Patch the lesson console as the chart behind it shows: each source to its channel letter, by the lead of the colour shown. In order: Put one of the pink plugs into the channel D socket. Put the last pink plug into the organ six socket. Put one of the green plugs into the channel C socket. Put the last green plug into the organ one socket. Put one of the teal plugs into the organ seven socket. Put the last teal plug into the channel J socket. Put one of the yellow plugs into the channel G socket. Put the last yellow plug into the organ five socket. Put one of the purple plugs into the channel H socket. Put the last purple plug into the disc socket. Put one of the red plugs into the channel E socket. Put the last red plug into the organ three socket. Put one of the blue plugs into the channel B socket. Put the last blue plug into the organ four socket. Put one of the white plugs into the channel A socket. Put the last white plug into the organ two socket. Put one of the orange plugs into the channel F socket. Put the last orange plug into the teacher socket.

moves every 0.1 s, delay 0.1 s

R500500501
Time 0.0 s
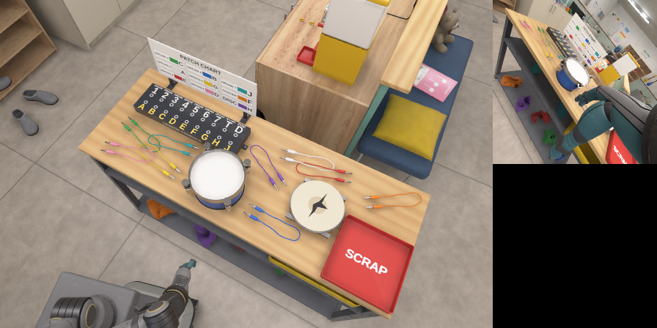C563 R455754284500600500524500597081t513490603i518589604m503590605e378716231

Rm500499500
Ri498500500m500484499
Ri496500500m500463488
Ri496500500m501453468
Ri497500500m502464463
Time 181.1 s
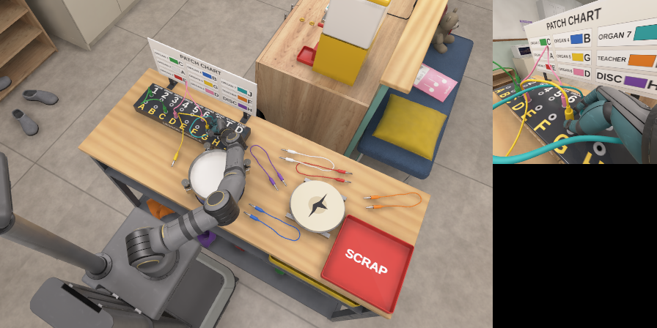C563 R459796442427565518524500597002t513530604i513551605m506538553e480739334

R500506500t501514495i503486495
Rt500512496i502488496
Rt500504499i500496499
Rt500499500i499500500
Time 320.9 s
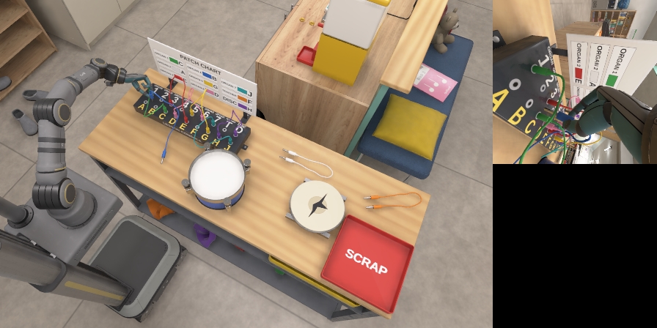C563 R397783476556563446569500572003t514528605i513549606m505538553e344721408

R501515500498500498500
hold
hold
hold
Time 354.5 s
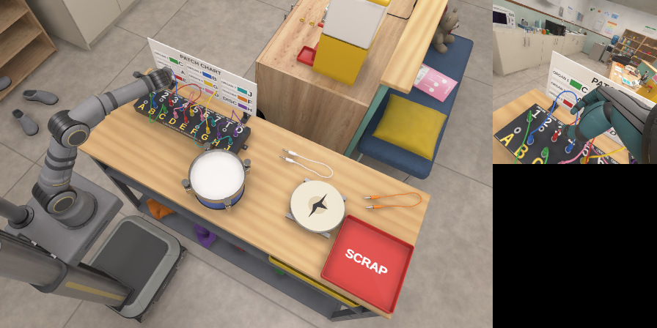C563 R417757470461591517541500591013t512521604i513557605m505536562e373704381

B500469500
B500463500
B500457500
B501451500
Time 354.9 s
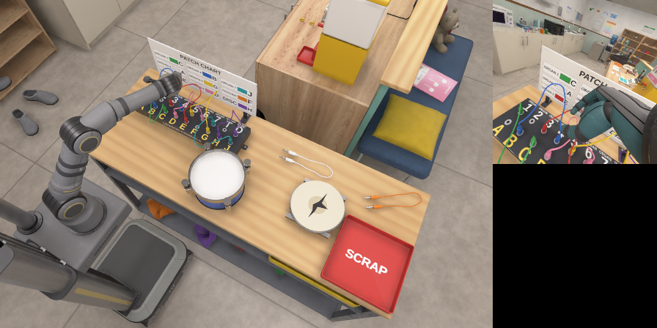C563 R428757463461591517541500591013t512521604i513557605m505536562e383704375

B501446500
B500441500
B500437500
R501499499 B500434500
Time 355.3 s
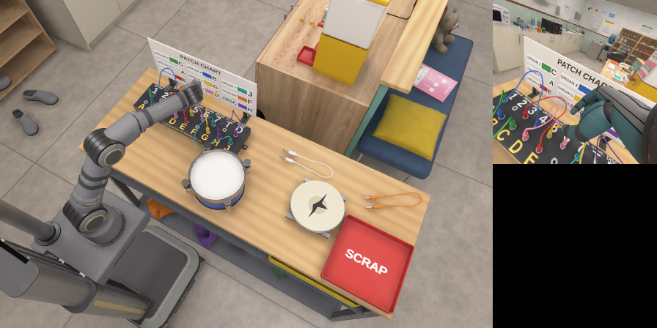C563 R447757453461591517541500591013t512521604i513557605m505536562e403704364

B501431500
B500428499
B500426499
B500425500
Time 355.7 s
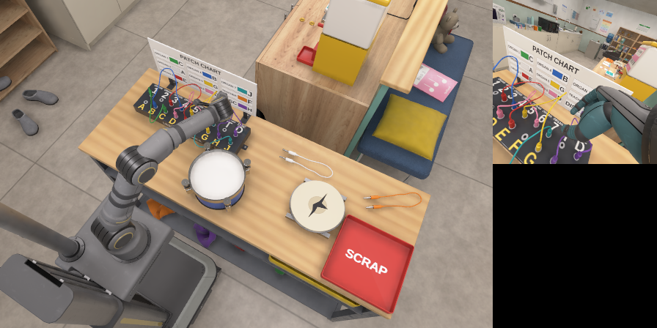C563 R473756438461591517541500591013t512521604i513557605m505536562e428704350

B501425500
B501425500
B500426500
B500428500
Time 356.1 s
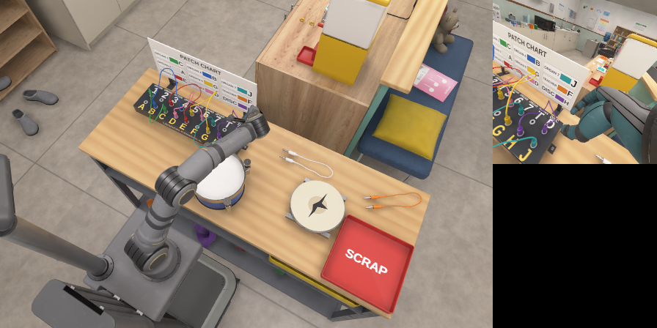C563 R501756423461591517541500591013t512521604i513557605m505536562e456704335

B500430500
B501433500
B501437500
B500441500
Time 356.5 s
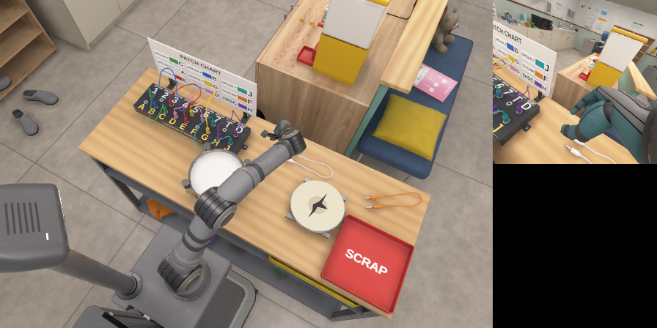C563 R527756408461591517541500591013t512521604i513557605m505536562e482704320

B500445500
B500450500
B500456500
B500462500
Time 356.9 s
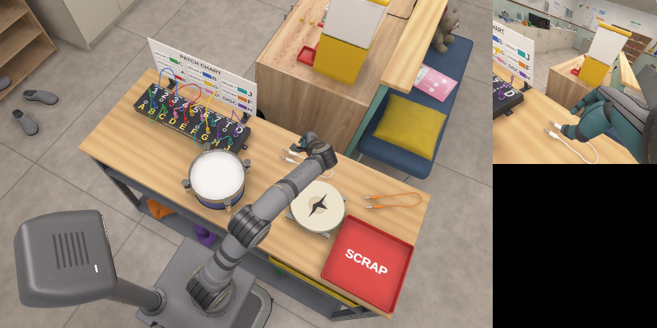C563 R548756397461590517541500591013t512521604i513557605m505536562e503704309

B501469500
B501475500
B500482500
B499489500
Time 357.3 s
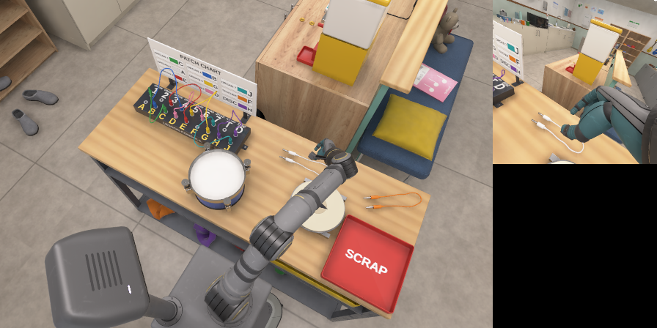C563 R560756390461590517541500591013t512521604i513557605m505536562e515704302

hold
hold
hold
hold
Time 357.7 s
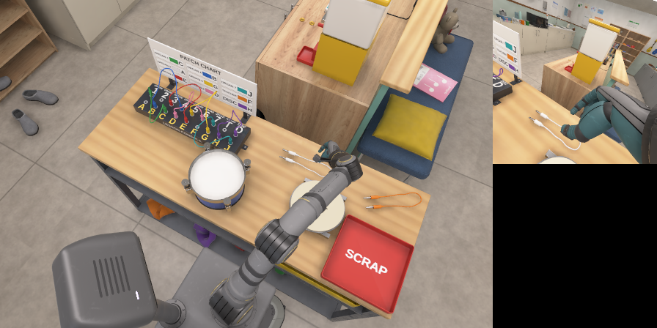C563 R562756389461591517541500591013t512521604i513557605m505536562e517704301

hold
R500511505501500503500
R499523510502500505500
R498539517504500509500
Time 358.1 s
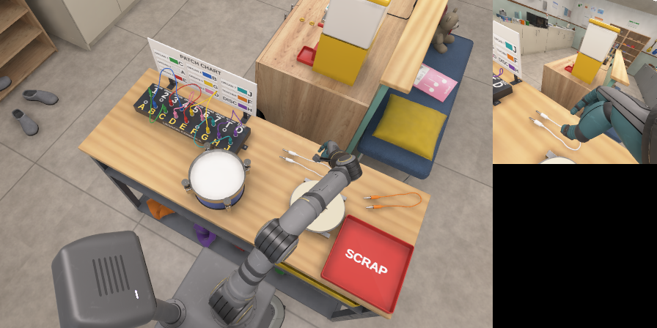C563 R562757389461590517541500591013t512521604i513557605m505536562e517704301

R497549521505500511500
R496557524506500513500
R496561526506500513500
R497563526506500513500
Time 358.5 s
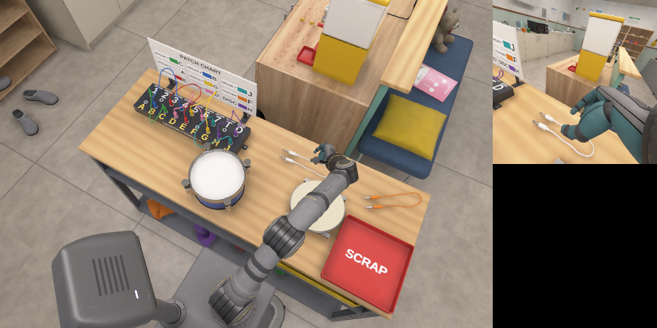C563 R560771395451585521540500592013t512521604i513557605m505536562e524712305

R497563525506500513500
R497559521506500511500
R498553516505501509500
R499543511503501506500
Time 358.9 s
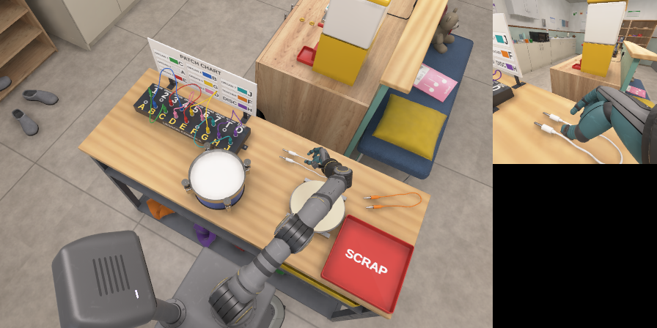C563 R559791404439575526540500592013t512521604i513557605m505536562e532728311

R499533506
R499520503501500502500
hold
R500503500
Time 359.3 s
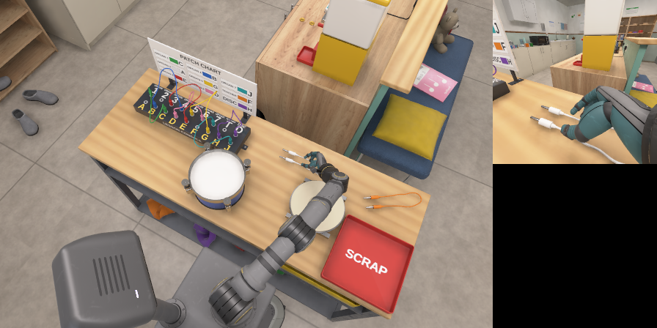C563 R558803407435571528540500592013t512521604i513557605m505536562e535738314

hold
hold
hold
R492503503
R483506507
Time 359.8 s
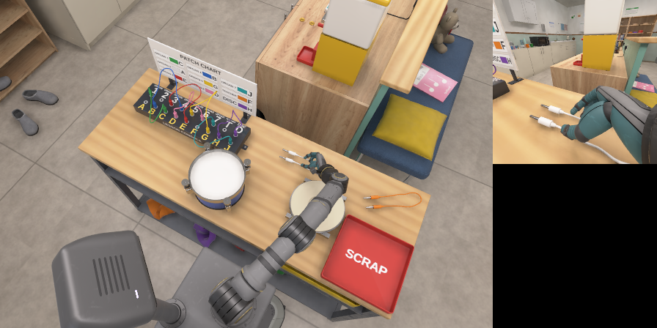C563 R558804407435571528540500592013t512521604i513557605m505536562e535739314

R473509510500501500500
R470511511
R474514510
R480516507
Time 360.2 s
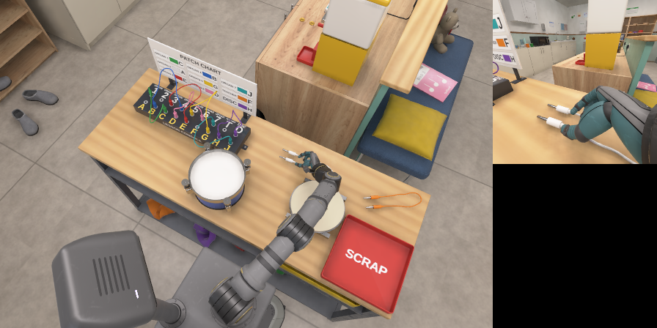C563 R551806409435571529541500591013t512521604i513557605m505536562e534737315

R489517504
R495515501
R498510500
R500506500
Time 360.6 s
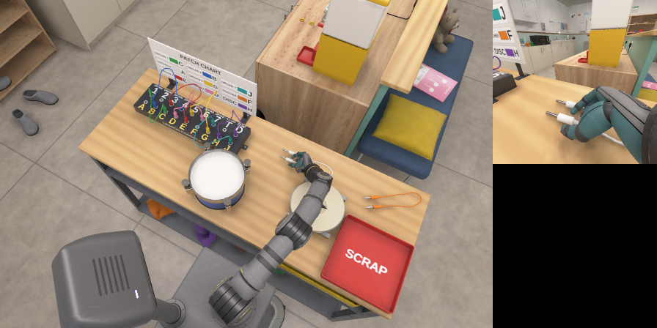C563 R546812411435571529541500591013t512521604i513557605m505536562e533739316

hold
Rt500501500i500499500
Rt500508498i501492498m500500499
Rt501516496i502485496m500500497
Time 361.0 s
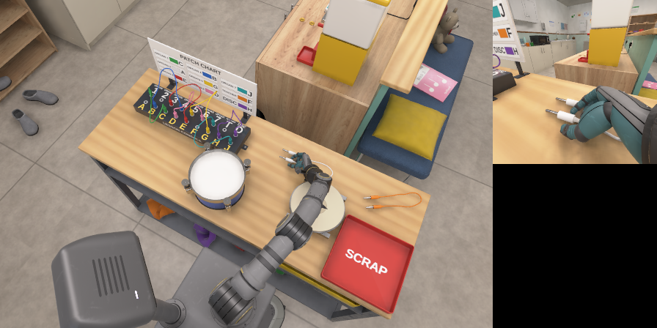C563 R546813411435570529541500591013t514521604i513557605m505536562e533740316

Rt501523492i503477491
Rt501520492i503481492m500500497
Rt501517494i503484494m500500497
Rt501519492i503482492
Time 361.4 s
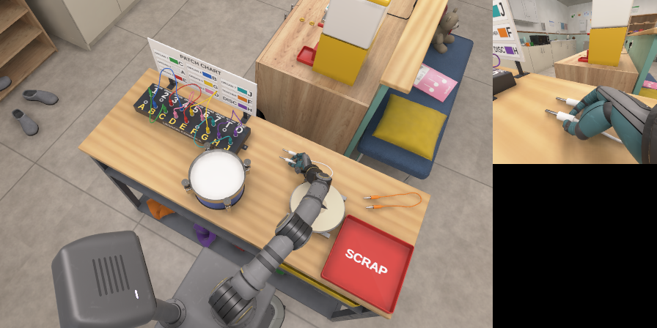C563 R546813411435571529541500591002t514529603i513549603m505536559e533740316

Rm500500497
Rt501519493
Rt502520492i497480490m500500497
Rt503520492i496480490
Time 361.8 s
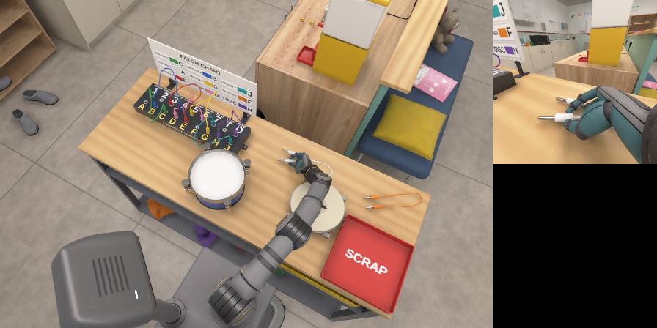C563 R546813411435571529541500591000t513530602i522548604m505537556e533740316

Rt504520492m500500498
Rm500501498
hold
hold
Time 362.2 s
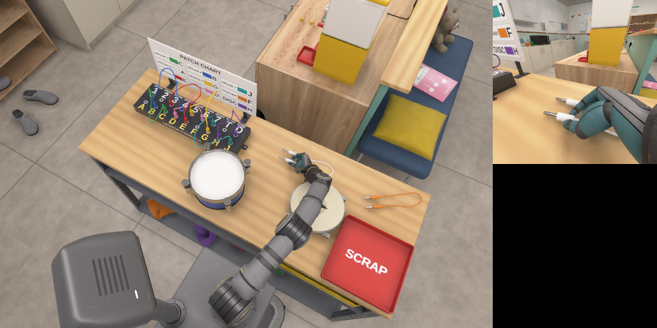C563 R546813411435571529541500591001t514530603i513550604m505537553e533740316

hold
R500494499
R500486499
R499475499500501500500
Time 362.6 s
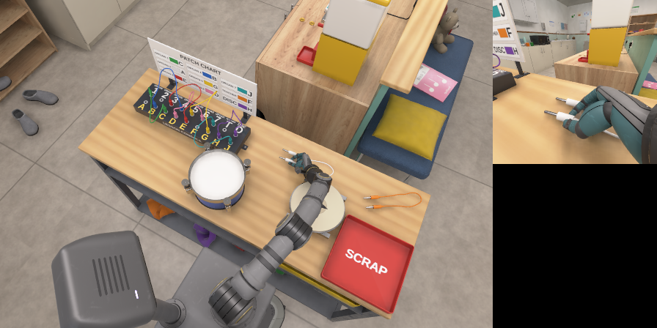C563 R546813411435571529541500591001t514530603i513550604m505538553e533740316

R497467499501501501500t502515494i502486494
R496458498501502502500t501507498i501493498
R494451497502502504500
R492444496502503505500e488461488
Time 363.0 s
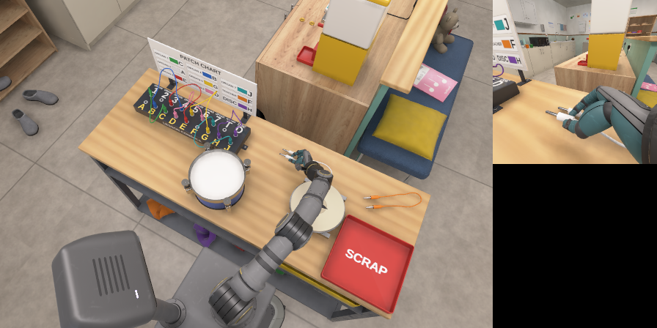C563 R546804411435570530542500591002t515529604i513550604m505538552e532733314

R490440495502504506500t501510497i502490497e485460486
R489437495503504506500
R488436494503504506500
R488435494503504506500
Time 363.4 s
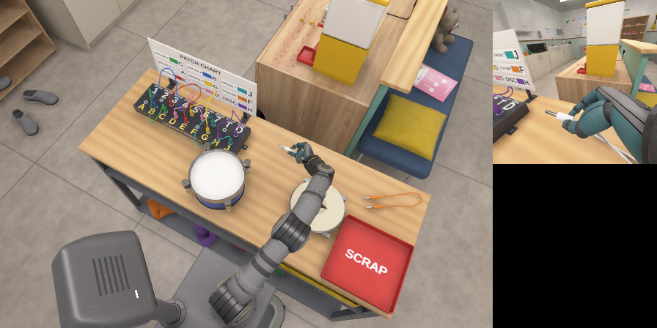C563 R543785410433565535546500589002t515529604i514550605m505538552e528720310

R488435494503504506500
R488435495503503506500
R488435495503503506500
R488435496503502506500
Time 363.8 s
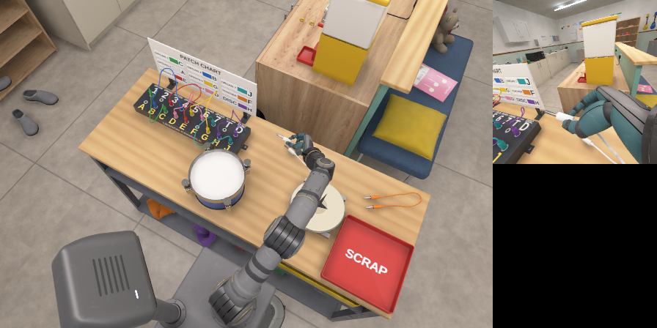C563 R539764408430560540550500587002t515529604i514550605m505538552e522709304

R489435496503502506500
R491435497504502505500t501512496i501488496
R493436497504502505500t501511497i501490497
R495437498503502505500
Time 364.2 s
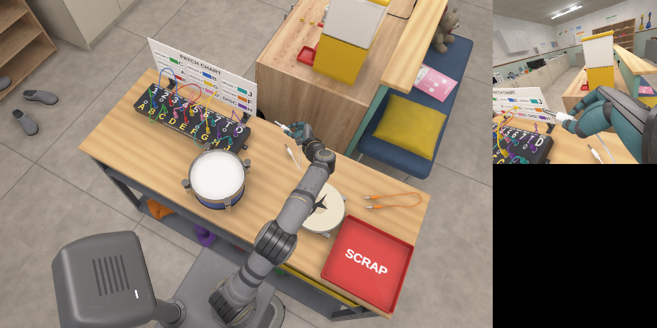C563 R535743407428554544552500585002t515529604i514550605m505538552e516702299

R498438499503502504500
R499439499503502504500i502489496
R500440499503502504500t500511496i502488495
R501441496
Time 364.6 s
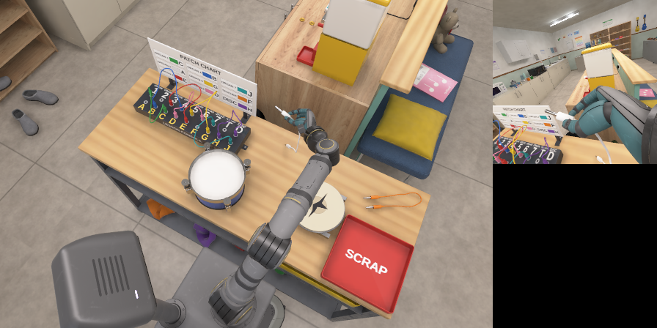C563 R534722407427549547554500584002t515529604i513550605m505538552e512699296

R501444491501501503500t501514495i502486494
R501449482t502517493i503484493
R500453474500499500500t502520492i504481492
R500458464500498499500t502522490i504479490
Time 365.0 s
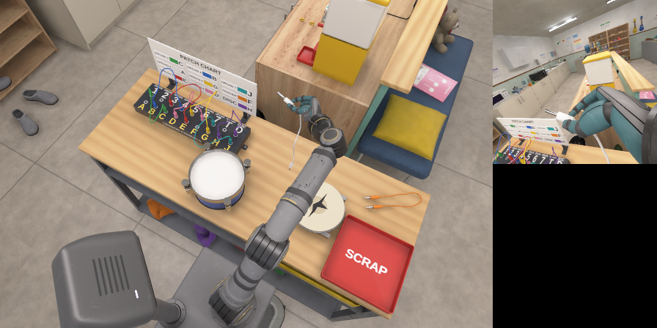C563 R534704405426546549555500583002t514529604i514549604m505538552e511699296

R501463456499497497500t502524489i504477489
R501467448498497496500
R501469443497497495500t502523489
R500471441496496495500
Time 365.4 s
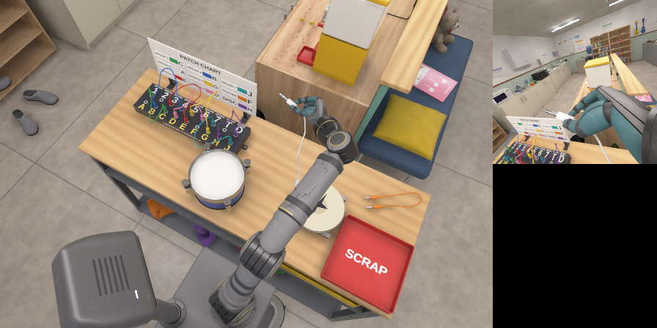C563 R534691392426548547554500584001t514530604i514549605m505538552e507695289

R500471440496496495500
R500472440497496495500
R500472441497496495500
R500474445497497495500
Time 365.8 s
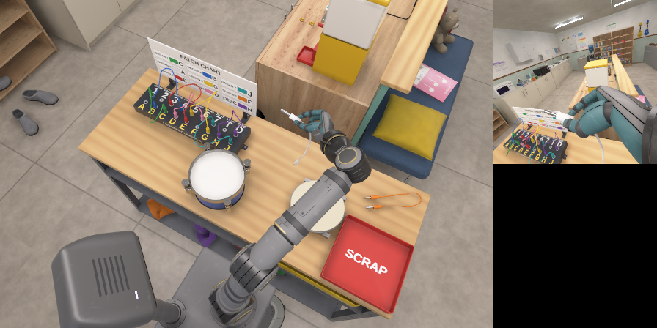C563 R534682372427554543551500586000t514530604i514549605m505538552e502692282

R500477450497497495500
R501480457497497496500
R501484465497498497500
R501489477498498498500
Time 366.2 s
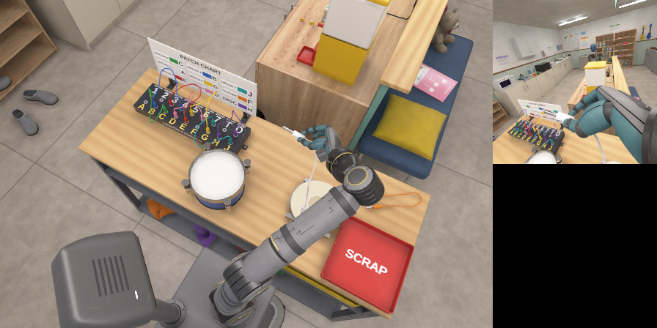C563 R533674355429559539548500588000t514530604i514549605m505538552e499691278

hold
Rt501515494i502482492
Rt501508497i501489496
hold
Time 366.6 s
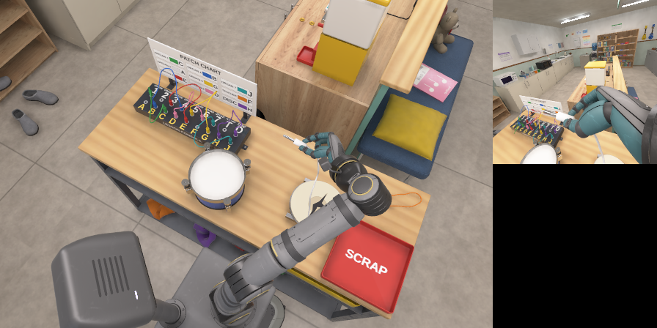C563 R533672349430561537547500588001t514530604i516549605m505538552e500691277

Rt503509497
hold
hold
R502499501
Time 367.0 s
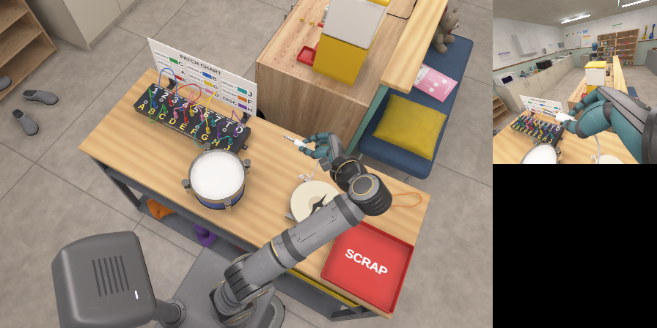C563 R533672349430561537546500589002t514529604i514549605m505538552e500691277

hold
hold
hold
hold
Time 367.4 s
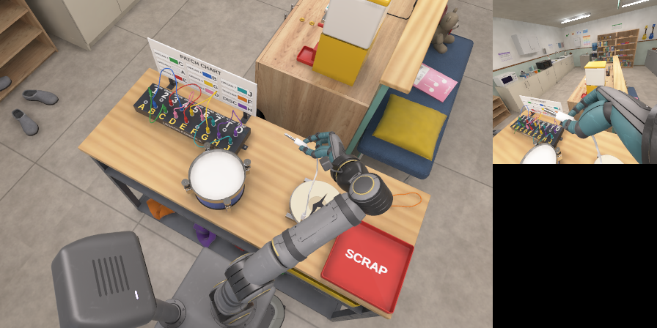C563 R534672349430561537546500589002t515529604i514549605m505538552e500691278

hold
hold
hold
hold
